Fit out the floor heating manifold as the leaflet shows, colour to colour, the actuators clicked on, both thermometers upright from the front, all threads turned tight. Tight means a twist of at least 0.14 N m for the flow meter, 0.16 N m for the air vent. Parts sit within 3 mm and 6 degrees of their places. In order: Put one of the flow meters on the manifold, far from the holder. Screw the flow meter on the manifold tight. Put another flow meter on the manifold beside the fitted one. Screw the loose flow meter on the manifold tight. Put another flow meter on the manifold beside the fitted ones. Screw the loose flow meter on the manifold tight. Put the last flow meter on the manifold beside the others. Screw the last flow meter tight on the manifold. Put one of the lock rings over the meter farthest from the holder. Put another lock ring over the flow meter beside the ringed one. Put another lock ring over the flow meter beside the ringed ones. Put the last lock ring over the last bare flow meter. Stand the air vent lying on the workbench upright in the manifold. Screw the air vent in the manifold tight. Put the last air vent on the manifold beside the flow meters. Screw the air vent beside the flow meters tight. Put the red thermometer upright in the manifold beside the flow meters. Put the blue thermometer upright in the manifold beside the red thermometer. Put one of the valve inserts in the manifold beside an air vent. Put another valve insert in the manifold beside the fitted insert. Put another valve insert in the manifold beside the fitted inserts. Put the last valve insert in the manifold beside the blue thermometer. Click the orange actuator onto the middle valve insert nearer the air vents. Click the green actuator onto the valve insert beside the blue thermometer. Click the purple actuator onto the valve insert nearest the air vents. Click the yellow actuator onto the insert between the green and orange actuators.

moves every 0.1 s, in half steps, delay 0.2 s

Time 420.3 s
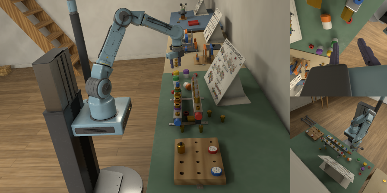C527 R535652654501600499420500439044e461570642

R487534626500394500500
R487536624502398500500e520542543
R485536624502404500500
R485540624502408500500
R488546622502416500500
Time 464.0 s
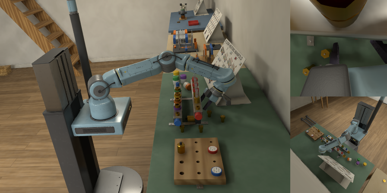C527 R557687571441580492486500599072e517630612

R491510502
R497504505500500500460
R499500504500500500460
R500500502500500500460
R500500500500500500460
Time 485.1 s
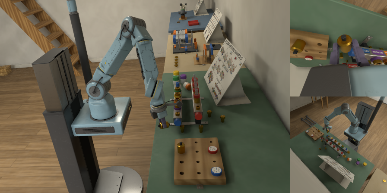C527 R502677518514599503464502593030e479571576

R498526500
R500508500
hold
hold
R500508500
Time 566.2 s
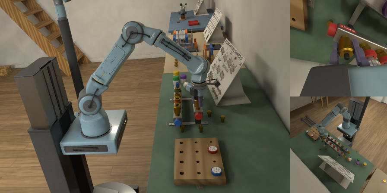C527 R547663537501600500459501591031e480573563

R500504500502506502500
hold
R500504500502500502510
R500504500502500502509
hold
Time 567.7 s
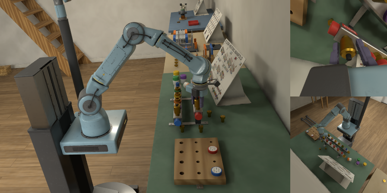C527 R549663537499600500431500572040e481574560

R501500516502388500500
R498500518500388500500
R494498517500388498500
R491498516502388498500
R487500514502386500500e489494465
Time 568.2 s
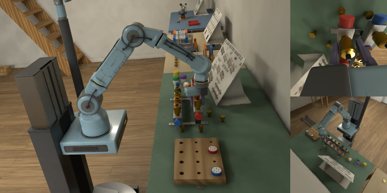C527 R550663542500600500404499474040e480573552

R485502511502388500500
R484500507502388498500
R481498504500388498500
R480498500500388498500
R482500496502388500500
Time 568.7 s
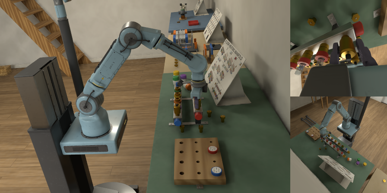C527 R547663545500600500477500403040e477571544

R485500491502390500500
R486500489502392498500
R488500487502392498500
R493500484500394498500
R495500483500394498500
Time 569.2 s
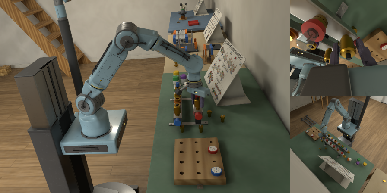C527 R542663544500600500574500433040e473570535

R497500483502396498500
R501500484502398500500
R506500483502398500500
R507500485502396498500
R511500488502398498500
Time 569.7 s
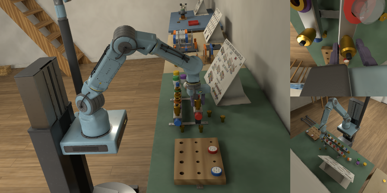C527 R541663540500600500597500526040e472572525

R512500490500400498500
R511502496500432498500
R506500499500466500460
R504500501500486500500
R502500502
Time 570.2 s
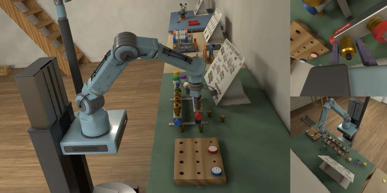C527 R544663537500600500542500591040e473577517

hold
hold
hold
R498500498500506500500e499504494
R494502501500538502500
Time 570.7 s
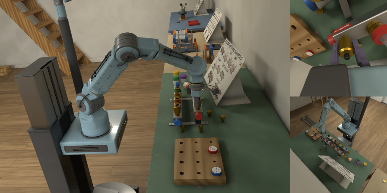C527 R544663537500600500536500593031e474577517

R491502506500578502500
R490502508500598502500
R490502510500602502500
R494502511499606504500
R496502511499604504500
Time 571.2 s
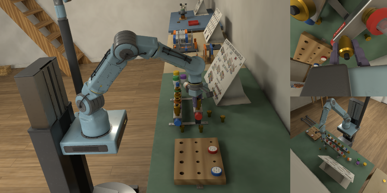C527 R543663538500600500575500566031e473575520

R498502512497602504500
R500502512499604504500
R504502511499606504500
R506504511499608504500
R508504510499610506500e513500529
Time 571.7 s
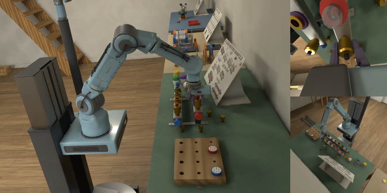C527 R542663542501600500596499473031e472571530

R509504508499610506500
R511504504499608506500
R512504502499610506500
R513504498501610504500
R511504496501608504500
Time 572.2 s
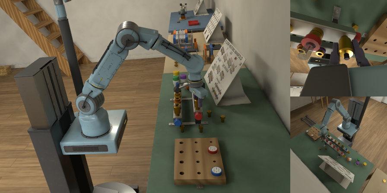C527 R545663545501600500526499403031e475570540

R509504494501608504500
R508504491501608504500
R506504489501610504500
R504504489501608504500
R503504486501610504500
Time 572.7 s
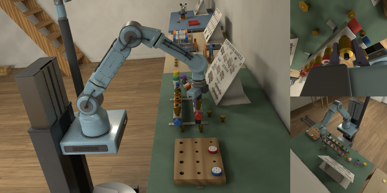C527 R548663543501600499430500429031e478571548

R499504485500612502500e508506520
R496504487500608502500
R495504487499608504500
R492504488499610504500
R490504490500610502500
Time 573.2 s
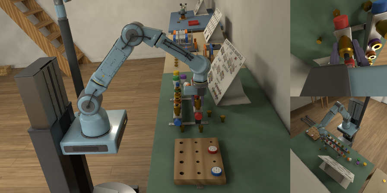C527 R549663540501600500403501525031e480573555

R487504493500612502500
R485504495500612502500
R486504497502592502500
R494502501502548502500
R498502502
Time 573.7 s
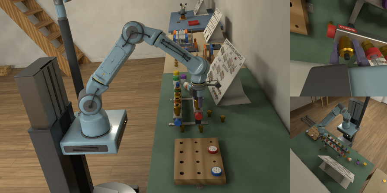C527 R547663537501600499471501596032e480574564

hold
hold
R500502500502502502510
hold
hold
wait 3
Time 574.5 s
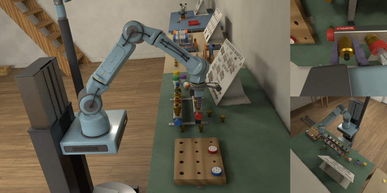C527 R546663537500600500492500600030e481574566

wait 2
R500500500
R501500496
R501492494
R501474496
R500454500
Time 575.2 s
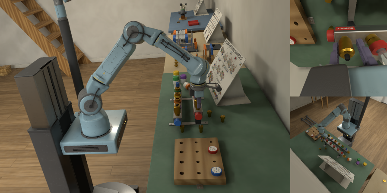C527 R546664537499600500492500600041e481574566

R500442500
R502444490500486498500
R504458470500456498500
R508480453500428500511
R511498447500410500500
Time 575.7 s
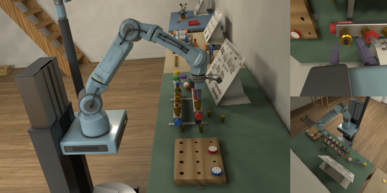C527 R546652535500600500488500599041e477571565

R508510449500404500500
R508514451502400500500
R507516455502400500500
R507516455500400498500
R507516456500400498500
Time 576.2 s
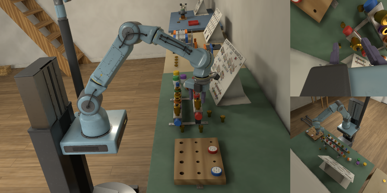C527 R548651522499600500419500558052e478571551

R507518456502400498500
R507522455502402500500
R506524450500400500500
R509530443500408498500
R510540431500424498500
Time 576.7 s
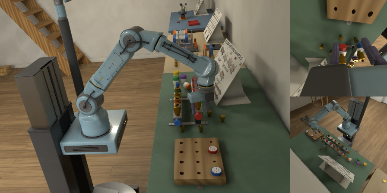C527 R550656510499600500405500468052e480575537

R511554423500446498500
R513564425500474498500
R509562443
R504552472
R500536492
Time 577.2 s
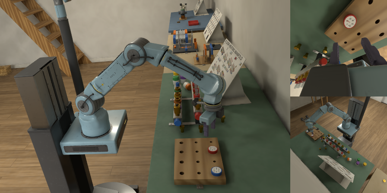C527 R553668491500600500441500419052e485586521

R498516500
hold
hold
hold
hold
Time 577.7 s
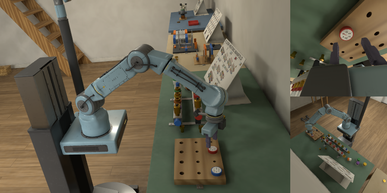C527 R553676487500600500440500420052e487590518

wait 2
R504512499
R505524497
R505534497e509520487
R500536498e507518487
R498532500
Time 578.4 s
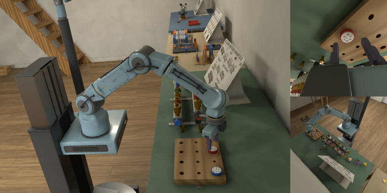C527 R554679487500600500440500420052e488592518

R498526500
R498516498
R499506496500500502460
R498500498500500500460
R500500500500500500460
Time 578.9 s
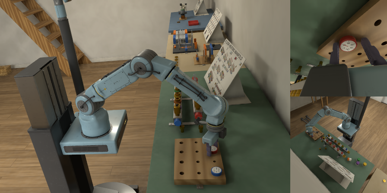C527 R554686486500600500440500420052e490595516

R500498500500500500460
hold
hold
R500500500
hold
hold
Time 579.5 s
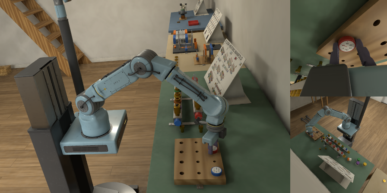C527 R554686486500600500440500420038e490595516

R500488500
R500474500
R500464500
R500458502
R500444510500496500500
R501432525500494500500
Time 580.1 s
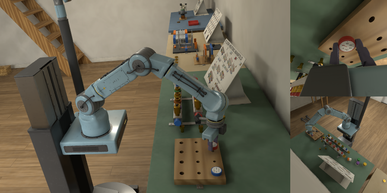C527 R554680486500600500440500420038e488593516

R501422553500492500500
R500420580500490502500
R500424600500486502500
R500436610500486500500
R499444614502484500500
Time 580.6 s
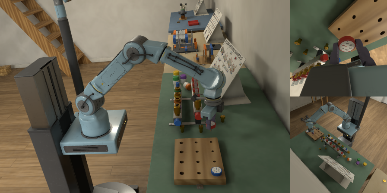C527 R554660500500600499446499416038e483583525

R501448618502482500500
R503456619500482500500
R500462620500482502500
R500466620500482500500
R500466622500480500500
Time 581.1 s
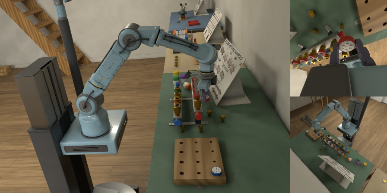C527 R554646532500600500461500408038e478572540

R500470622500480500500
R502476623502480500500
R499480624502480500500
R499482626500482500500
R499486624500482500500
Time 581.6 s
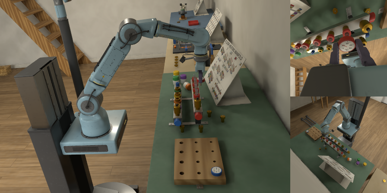C527 R554638566500600500479500402038e476570554

R501490627500482500500e519518547
R501498625500484500500e523526549
R499504624502484500500
R499514626502484500500
R500526622500486500500
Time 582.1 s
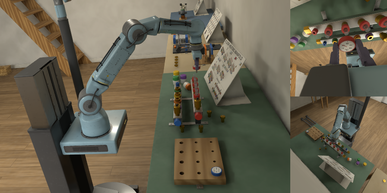C527 R554636601499600500495500400038e480574568

R499546608500488500500
R500562582500490500500
R501560547
R500548518
R498526502
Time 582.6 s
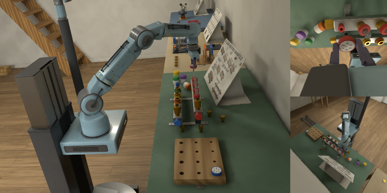C527 R554647629499600499507499400038e487585585

hold
hold
R500500500500498500500
R500500500
hold
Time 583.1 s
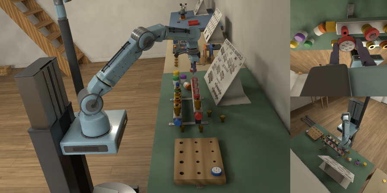C527 R554652630499600500507500400038e488587586

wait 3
R502502500
R506506499500502498500
R506508499
R502508498
R500516500
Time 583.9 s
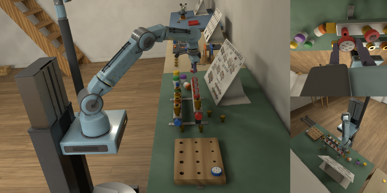C527 R555653630500600500507500400038e488588587

R500522500
R500514500
R500504500
hold
hold
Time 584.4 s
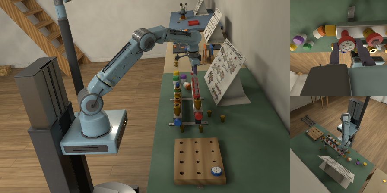C527 R555656630500600500507500400038e489589586

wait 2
R500512500
R500522500
R500526500
R500520500
R500510500
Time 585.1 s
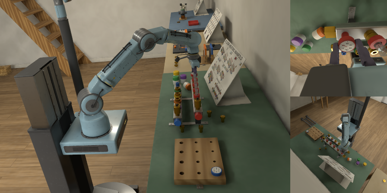C527 R555659630500600500507500400038e489589587

hold
hold
R500502500500500500510
hold
hold
hold
